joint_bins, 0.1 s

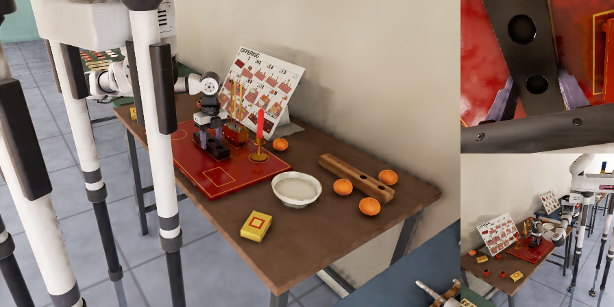R joints -86 71 108 138 116 93 -125, 532 60 36, 0 0 -100, 94 -34 0, 50. Torso joints 683. Base. Camera -311 -653 631, 69 52 -50, 60 -80 1

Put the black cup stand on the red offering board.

128 128 128 128 128 128 128 157 128 128 128 128
